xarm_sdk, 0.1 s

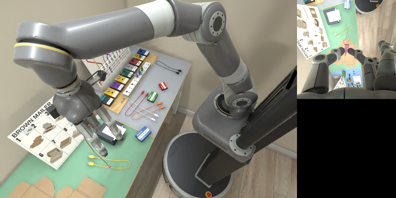R 361 523 1301, 0 0 -100, -100 2 0, 8, tips 0 -17 176, 30 100 174, 0 14 178, -30 100 174. Base. Camera 64 595 1777, 37 -44 -82, -76 -65 0
arm.set_servo_cartesian([360.7, 523.3, 1301.2, -179.8, -0.1, -91.1])
arm.set_gripper_position(42)
arm.move_thumb(0.0, -17.2, 175.8)
arm.move_index(30.3, 100.5, 173.5)
arm.move_middle(0.0, 13.6, 177.9)
arm.move_ring(-30.3, 100.1, 173.9)
base.move(0.0, 0.0, 0.0)

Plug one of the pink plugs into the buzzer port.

arm.set_gripper_position(0)
arm.move_thumb(0.0, -12.2, 174.1)
arm.move_index(30.3, 100.7, 173.4)
arm.move_middle(0.0, 6.9, 175.5)
arm.move_ring(-30.3, 99.8, 174.0)
base.move(0.2, 0.0, 0.0)
